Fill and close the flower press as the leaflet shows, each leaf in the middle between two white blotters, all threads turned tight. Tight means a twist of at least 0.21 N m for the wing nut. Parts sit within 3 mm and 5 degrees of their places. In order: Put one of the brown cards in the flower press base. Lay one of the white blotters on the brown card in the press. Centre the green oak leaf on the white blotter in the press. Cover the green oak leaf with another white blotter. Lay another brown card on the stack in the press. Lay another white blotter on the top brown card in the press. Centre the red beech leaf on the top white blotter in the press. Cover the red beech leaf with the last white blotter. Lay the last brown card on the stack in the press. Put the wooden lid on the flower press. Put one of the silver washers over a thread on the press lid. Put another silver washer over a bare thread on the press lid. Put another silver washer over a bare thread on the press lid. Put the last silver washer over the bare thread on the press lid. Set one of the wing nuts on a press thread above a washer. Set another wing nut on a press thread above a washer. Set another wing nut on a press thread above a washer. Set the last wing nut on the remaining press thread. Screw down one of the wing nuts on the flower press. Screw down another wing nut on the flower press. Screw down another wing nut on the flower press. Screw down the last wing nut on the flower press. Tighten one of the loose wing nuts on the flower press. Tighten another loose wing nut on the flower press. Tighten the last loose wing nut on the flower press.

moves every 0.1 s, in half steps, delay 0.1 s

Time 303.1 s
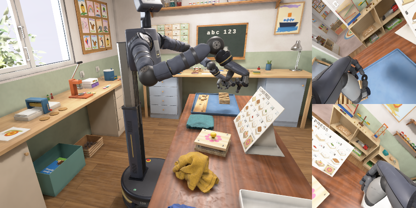C521 R581566452500600499596500471000t521544580i517548625m506543574r490540566l478539560e484549467 L639619632501600500403501526008t518469607i518438608m506455565r490458558l478459552e577538695

B500500423
L496500500 B500500420
B500500418
L493498505500500500500 B500500419
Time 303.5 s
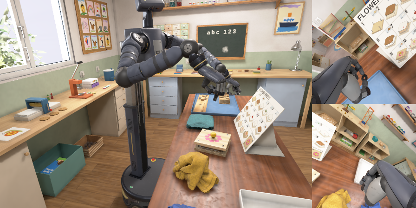C521 R551567433499600500588500452000t521544580i517548625m506543574r490540566l478539560e459548467 L643620599500600500410500545008t518469607i518438608m506455565r490458558l478459552e592537677

B500500422
R498500504 B500500425
B499500429
B500500435
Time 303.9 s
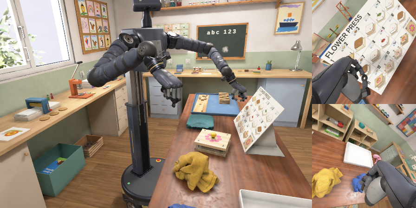C521 R508566422500600499574500433000t521544580i517548625m506543574r490540566l478539560e427548476 L636618561500600500423500564008t518469607i518438608m506455565r490458558l478459552e606537649

R504502500 L502504500 B500500443
B500500452
R502500502 L500502504 B500500461
B500500471
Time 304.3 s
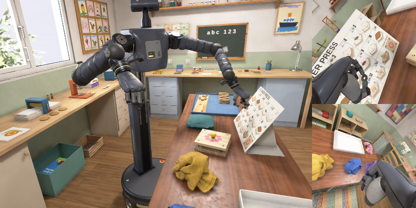C521 R477567419500600500561500421000t521544580i517548625m506543574r490540566l478539560e406548487 L627619534500600500436500577008t518469607i518438608m506455565r490458558l478459552e612537626

R506502501 L504504502 B500500482
hold
R506502501 L504504502
hold
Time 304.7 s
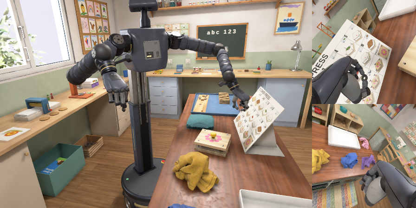C521 R466567419500600500556500417000t521544580i517548625m506543574r490540566l478539560e399548491 L623619525500600500440500580008t518469607i518438608m506455565r490458558l478459552e614537618

R502500502 L502502502
hold
hold
hold
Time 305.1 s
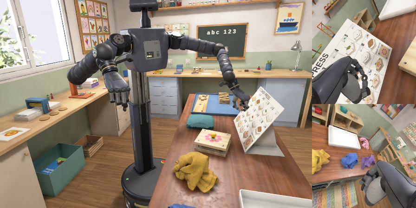C521 R467566419500600500557500418000t521544580i517548625m506543574r490540566l478539560e400548491 L624619526500600500440500580008t518469607i518438608m506455565r490458558l478459552e614537618

hold
L486506481500504500500
L468510457500510500500
L449514431500514500500
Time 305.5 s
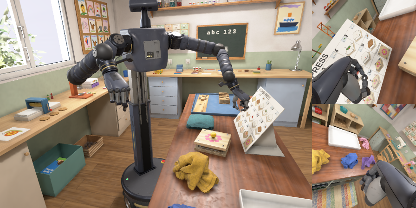C521 R467566419500600500557500418000t521544580i517548625m506543574r490540566l478539560e400548491 L623619524500600500441500581008t518469607i518438608m506455565r490458558l478459552e614538617

L440518416500518500500
L435518407500520500500e480518414
L435518409500518500500e476512413
L435516409498518500500e470514415
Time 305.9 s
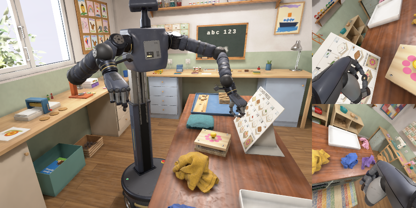C521 R467567419499600500557500418000t521544580i517548625m506543574r490540566l478539560e400548491 L610622508500600501452499588008t518469607i518438608m506455565r490458558l478459552e610542602

L432518411498518500500e464516416
L432518411500520500500e456514415
L436520411500520500500e450514417
L444528420498516500500e447516424
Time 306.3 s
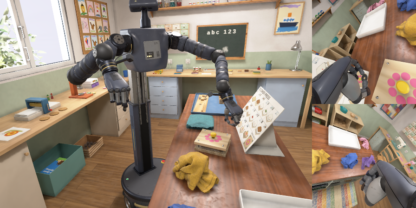C521 R467566419499600500557500418000t521544580i517548625m506543574r490540566l478539560e400548491 L596626488500600501464499593008t518469607i518438608m506455565r490458558l478459552e602546583

L454540437498512500500
L468552459500510500500
L482560476
L493554487498502500500
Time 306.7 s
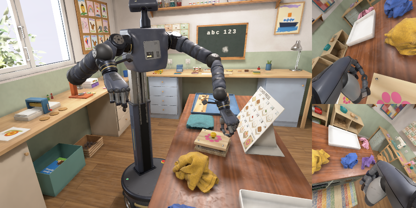C521 R467567419500600500557500418000t521544580i517548625m506543574r490540566l478539560e400548491 L585633474500600501474499597008t518469607i518438608m506455565r490458558l478459552e591550569

L498544496
L502524500
L502510500
hold
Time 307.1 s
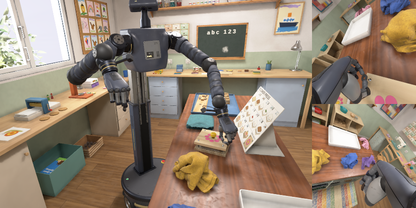C521 R467566419500600500557500418000t521544580i517548625m506543574r490540566l478539560e400548491 L584642473500600500475500597008t518469607i518438608m506455565r490458558l478459552e584556566

hold
hold
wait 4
L498510504
L493516505
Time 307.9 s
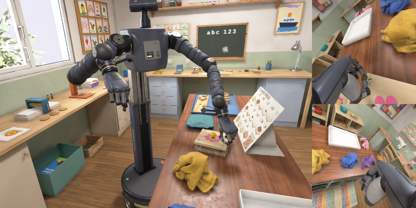C521 R467566419500600500557500418000t521544580i517548625m506543574r490540566l478539560e400548491 L584642472500600500475500597008t518469607i518438608m506455565r490458558l478459552e584556566

L494518503
L498516502
L500516502
L500514500
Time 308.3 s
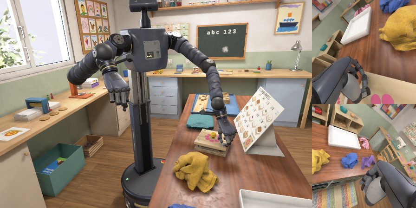C521 R467566419500600500557500418000t521544580i517548625m506543574r490540566l478539560e400548491 L583645473500600500475500597008t518469607i518438608m506455565r490458558l478459552e583557566

L500510498
hold
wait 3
L502504500
L502508500t500497499i501504499
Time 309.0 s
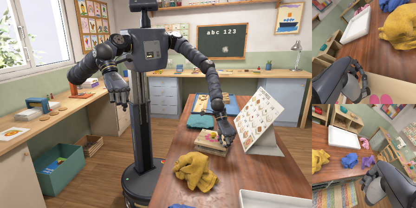C521 R467566419500600500557500418000t521544580i517548625m506543574r490540566l478539560e400548491 L583647473500600500475500597008t518469607i518438608m506455565r490458558l478459552e582558566

Lt500499500i500501500
Lt500501500i500499500
Lt500502500i500497500
Lt500504500i500496500
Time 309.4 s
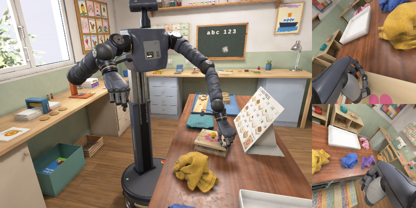C521 R467567419500600500557500418000t521544580i517548625m506543574r490540566l478539560e400548491 L583647473500600500475500597008t518470607i518438608m506455565r490458558l478459552e581559566

Lt500504500i499495500m500501504r500501503l500501503
L500502500m500500506r500502503l500501504
Lm500500506r500501506l500501502
Lm500500505l500500502
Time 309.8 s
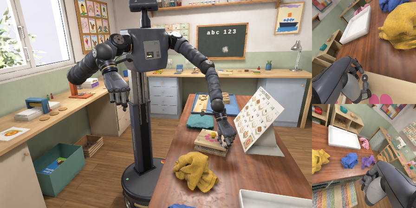C521 R467566419500600500557500418000t521544580i517548625m506543574r490540566l478539560e400548491 L583647473500600500475500597015t518474607i517433608m506456568r490460560l478460555e581559566

Lm500501504
L502500500t499502500i499498500r500500502l500500502
L502486500m500500501
L502470500i500498500l500500502
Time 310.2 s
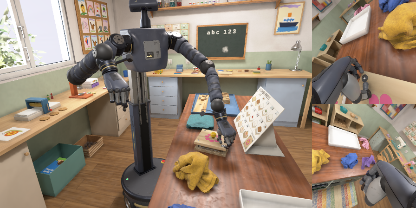C521 R467566419500600500557500418000t521544580i517548625m506543574r490540566l478539560e400548491 L583647473500600500475500597016t517475607i517432608m506457574r490460565l478460557e581559566

L502454500l501501502e533466507
L504444504
L514438519502498500500
L530440541502494500500
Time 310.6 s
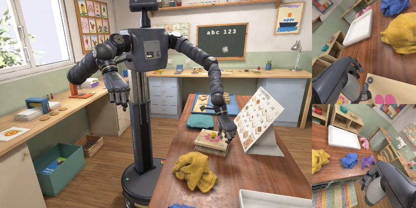C521 R467566419500600500557500418000t521544580i517548625m506543574r490540566l478539560e400548491 L583638474500600500475500597018t517476607i517430608m506457574r490460566l479461559e588553568

L548456563500488500500
L558480580500484500500e559478576
L564492589500484502500e553482579
L564494589500484502500e546484583
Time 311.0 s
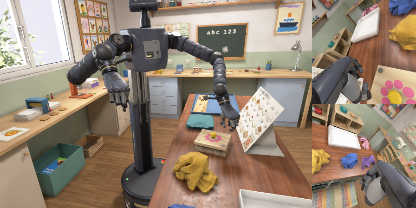C521 R467567419500600500557500418000t521544580i517548625m506543574r490540566l478539560e400548491 L592628486501600500467500594018t517476607i517430608m506456574r491460566l479461559e600547581

L562496588502484500500e538486580
L560494584502484500500e533482578
L555494576500486500500e525482571
L548496567500488500500
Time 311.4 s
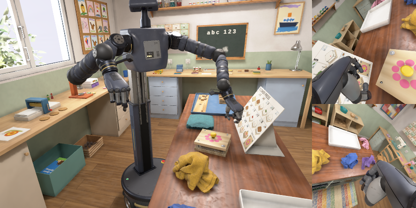C521 R467567419500600500557500418000t521544580i517548625m506543574r490540566l478539560e400548491 L605626504500600500456500590018t517476607i517430608m506456574r491460566l479461559e609544598

L535498550502490500500
L525500533502494500500
L513500515
L504502504500498502500
